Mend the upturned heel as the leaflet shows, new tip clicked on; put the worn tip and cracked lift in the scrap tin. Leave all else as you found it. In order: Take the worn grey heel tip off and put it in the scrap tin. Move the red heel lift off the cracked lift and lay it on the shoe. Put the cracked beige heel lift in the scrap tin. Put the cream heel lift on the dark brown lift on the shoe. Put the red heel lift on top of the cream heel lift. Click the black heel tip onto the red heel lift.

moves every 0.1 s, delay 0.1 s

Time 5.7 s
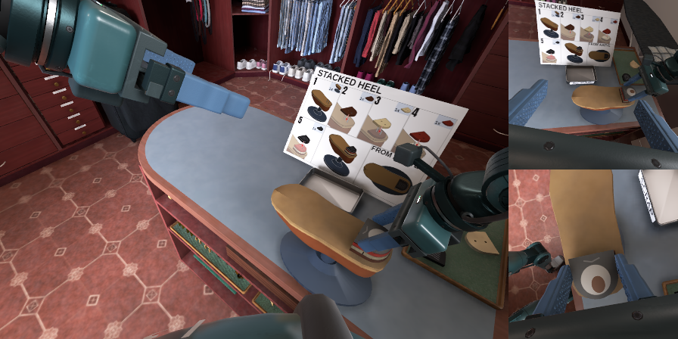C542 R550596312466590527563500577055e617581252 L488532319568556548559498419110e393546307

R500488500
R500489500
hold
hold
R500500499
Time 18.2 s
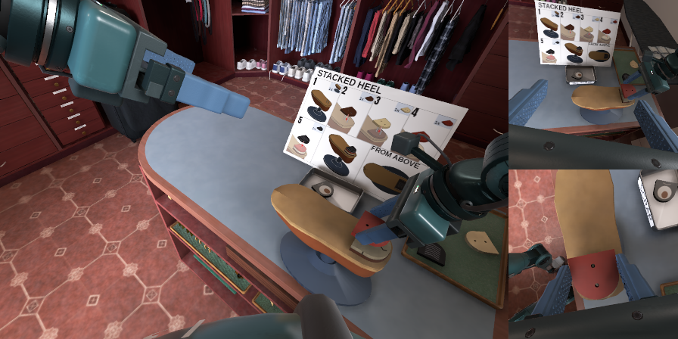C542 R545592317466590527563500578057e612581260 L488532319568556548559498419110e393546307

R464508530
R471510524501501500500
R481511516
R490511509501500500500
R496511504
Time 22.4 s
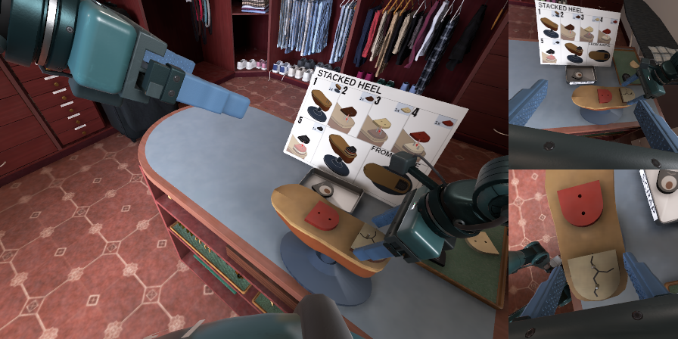C542 R550600312467590528563500577074e617582250 L488532319568556548559498419110e393546307

hold
R500500500500500500472
hold
hold
hold
hold
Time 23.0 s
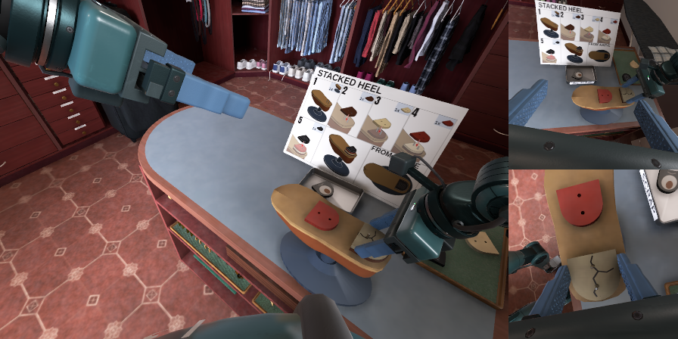C542 R550600312467590528563500577059e617582250 L488532319568556548559498419110e393546307

R500497500
R500493500
R500489500
R500486500
R500486500
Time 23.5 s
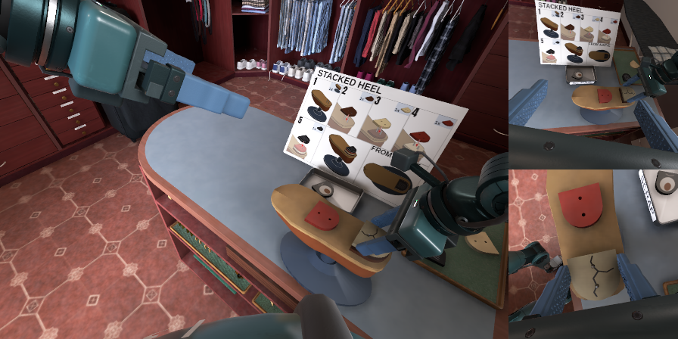C542 R550597312467590528563500577059e617581252 L488532319568556548559498419110e393546307

R500487500
R500492499
hold
hold
hold
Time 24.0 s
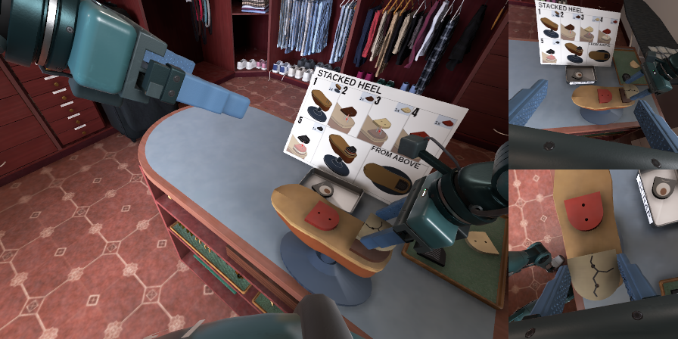C542 R550592312466590528563500577059e617579253 L488532319568556548559498419110e393546307

R502496514
R505492530500499500500e490499521
R508492546499498499500
R510496555499499498500
R511511555499499498500
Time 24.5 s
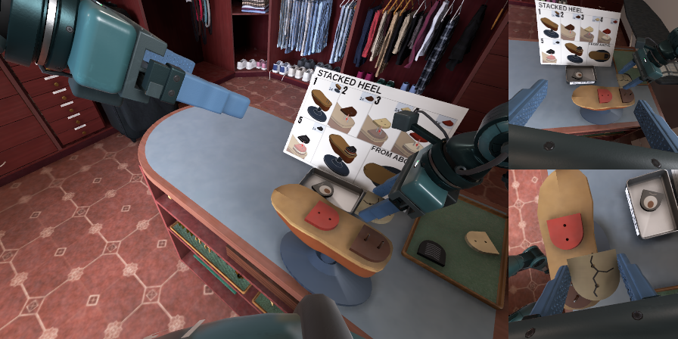C542 R553590330467591525562501579059e611577265 L488532319568556548559498419110e393546307

R511529552
R511543547500499498500
R510548544500499498500
R510550542500499498500
R510550541500500498500
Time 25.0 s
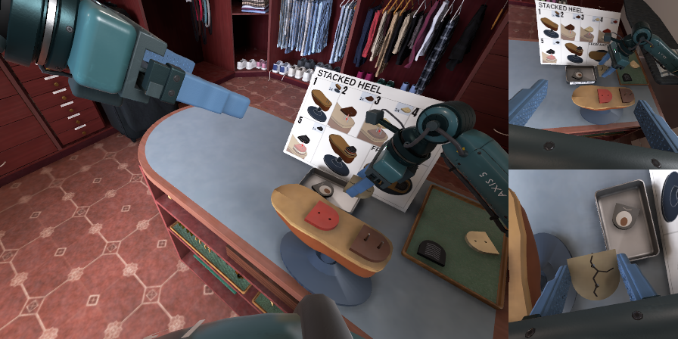C542 R558611355469592522560501580059e602579275 L488532319568556548559498419110e393546307

R510546538500500498500
R508541534500499498500
R506531526
R504521518
R503510509
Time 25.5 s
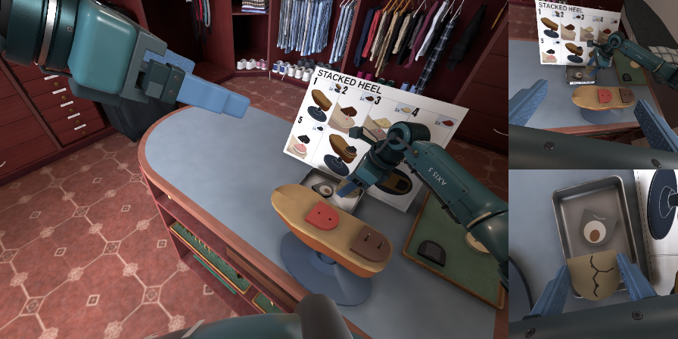C542 R562630370470593521559501581059e590577284 L488532319568556548559498419110e393546307

hold
hold
hold
R500509500499500500500
R501517500
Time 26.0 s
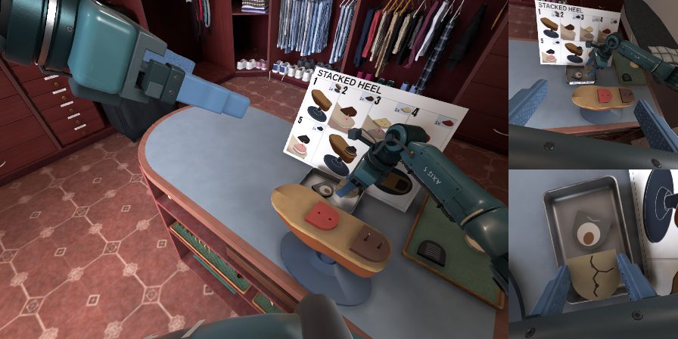C542 R562632371471593521559500581059e589577285 L488532319568556548559498419110e393546307

R500520500
R500517500
R500514500
R500511500500501499514
R500507500500500499508
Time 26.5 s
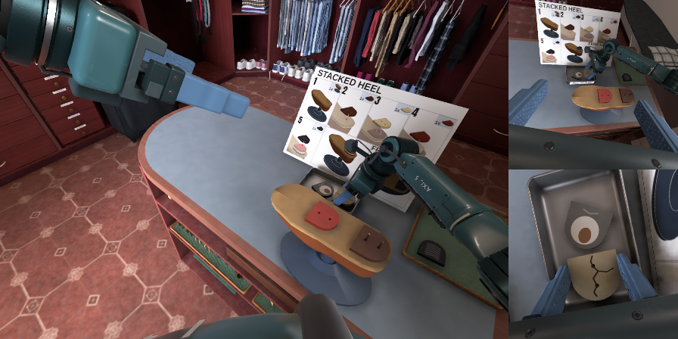C542 R562640371471593521559500581059e586579285 L488532319568556548559498419110e393546307

R500503500500500500500
hold
hold
hold
R500485500
R501472499500501500500e510497496
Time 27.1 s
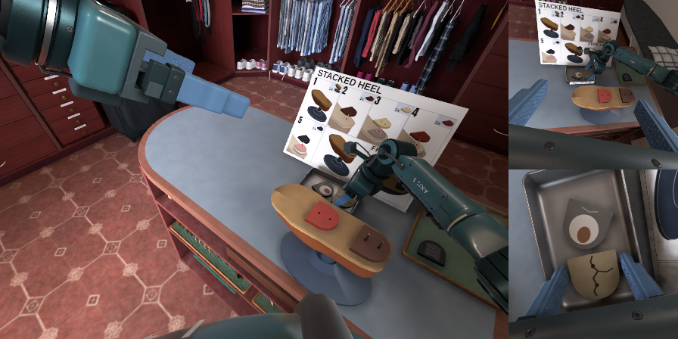C542 R562641370471594521559501581067e586579285 L488532319568556548559498419110e393546307

R508471495501508500500e517502490
R517480491500516500504
R526490487500524500500
R532496485501530501503
R534500483501532501500
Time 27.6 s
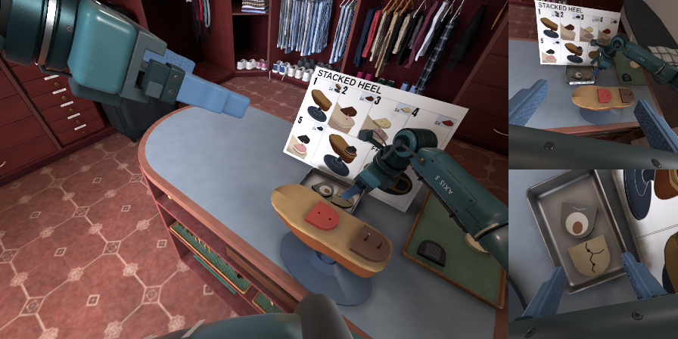C542 R570630366478593529579499562074e598582276 L488532319568556548559498419110e393546307

R535500482500533500503
R534501482500533500500
R535501482501533501503e512509477
R535501482501532501500
R535501481500532500500
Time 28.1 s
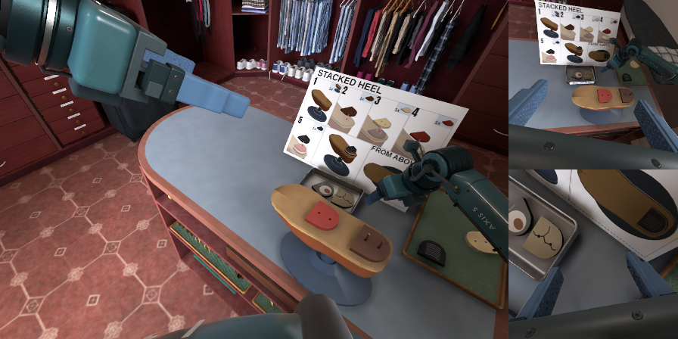C542 R589629357498592538600499506080e607586262 L488532319568556548559498419110e393546307

R535500481500533500500
R535500480500533500505
R535500480501533500500
R535501481501533500503
R535501482501533500500
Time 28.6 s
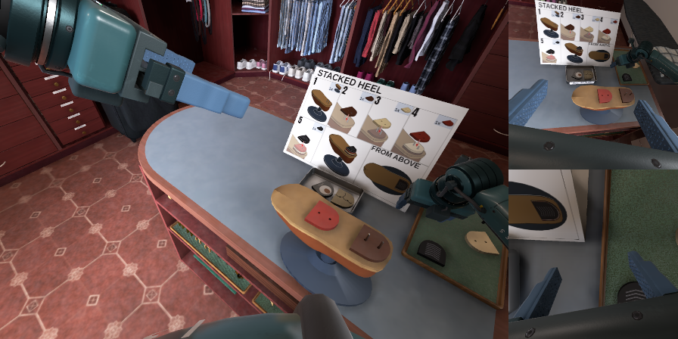C542 R608629347521592533585500448088e610587255 L488532319568556548559498419110e393546307

R536501483500533500500e505495497
R536501485500532500500e509488501
R537500487500532500500e509486505
R537500489500533500500e507485509
R537501491500532499500e505484513
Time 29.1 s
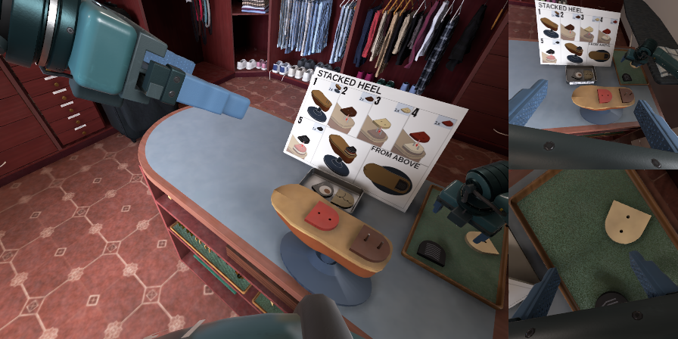C542 R627630339536592516541500409088e614582256 L488532319568556548559498419110e393547307

R534501492500530499500e503485514
R530500493500527500500e501488514
R522500495500520500500e500491512
R514500497500512500500e500492508
R507500498500506499500e500495504
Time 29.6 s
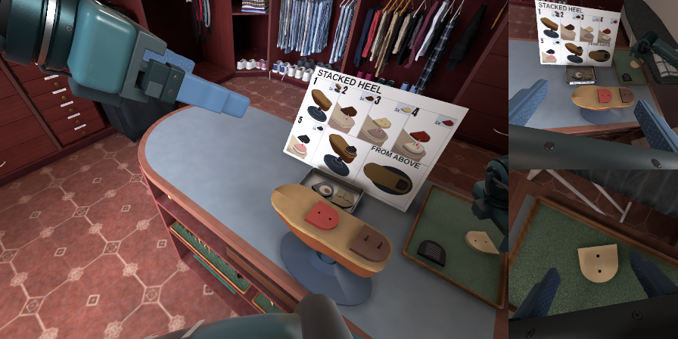C542 R643630335541591498494500400088e614576262 L488531319568556548559498419110e393546307

hold
hold
hold
R500511499500501500488
R501521498500501501486
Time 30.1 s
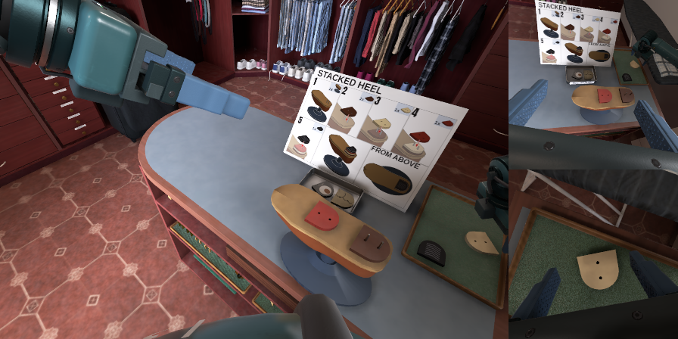C542 R644630335541591497491500400088e614576263 L488532319568556548559498419110e393547307

R500522498
R500515499500500500500
R500512499
R500510499
R500506500
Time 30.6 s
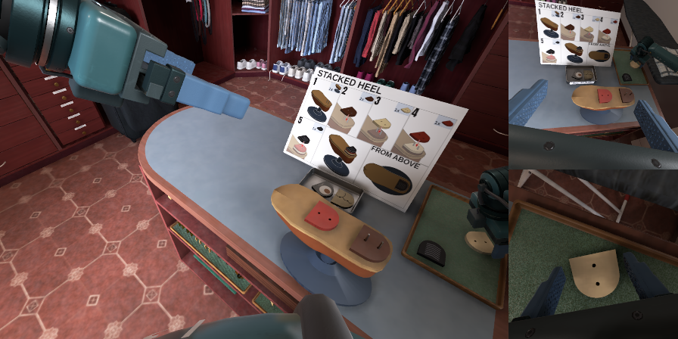C542 R644640334541591496490500401074e612579263 L488532319568556548559498419110e393547307

hold
R500500500
R500500500500500500472
hold
hold
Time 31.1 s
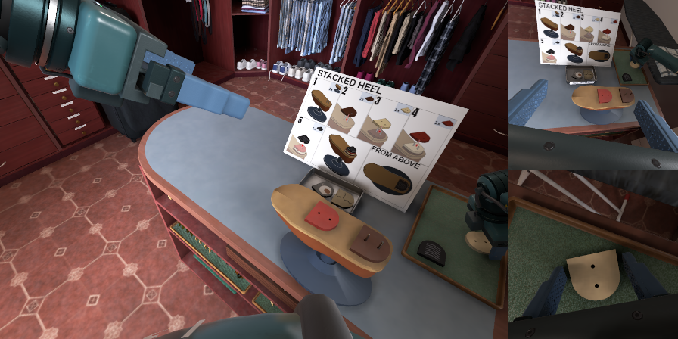C542 R644641334541591496490500401063e612579263 L488532319568556548559498419110e393547307

hold
hold
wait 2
R500497500
R500494500
R500490500
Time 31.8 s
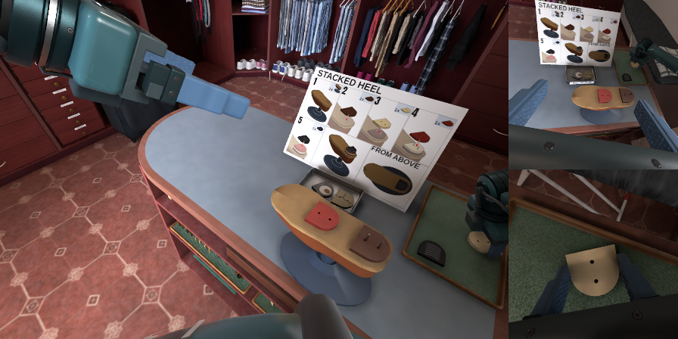C542 R644640334541591496490500401059e612579263 L488532319568556548559498419110e393547307

R500488500
R500488500
R500490500
R500494500
hold
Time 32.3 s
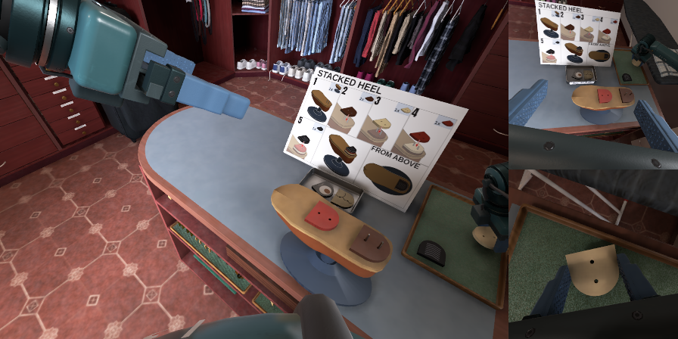C542 R644635334541591496490500401059e614577262 L488532319568556548559498419110e393547307

hold
hold
R493494498500493500500
R484487495500485500500
R476481491500477500500
R470478490500472500500
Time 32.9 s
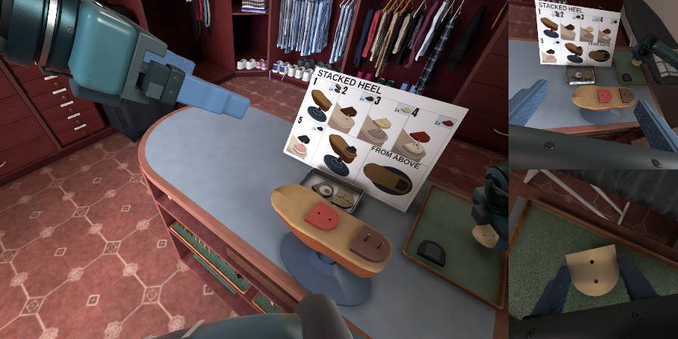C542 R640631333541591502505500400059e618576255 L488532319568556548559498419110e393547307

R467476489499469500500
R466475489499468500500
R465475489500467500500
R464474489500467500500
R464474488499467500500
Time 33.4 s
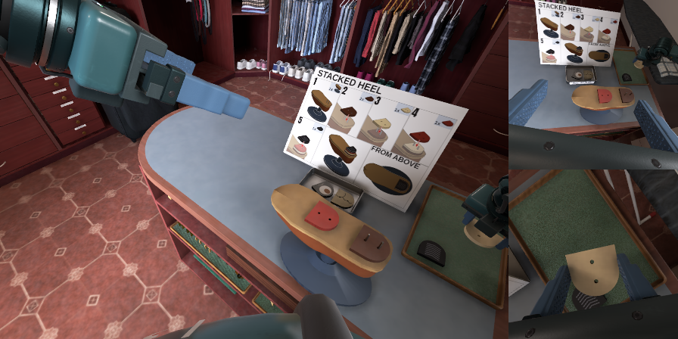C542 R622618327534591524559500419059e627570241 L488532319568556548559498419110e393547307

R464474489499467500500
R464474489500467501500
R463474488500467501500
R463474487500468500500
R463474488500468500500
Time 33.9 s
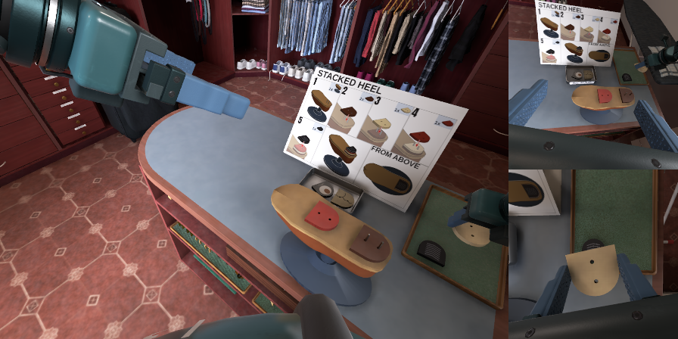C542 R603604320514591538594499467059e631561233 L488532319568556548559498419110e393547307

R463474487500467500500
R463474487500467500500
R463476486500467500500
R462480486499467500500
R462488485499467501500
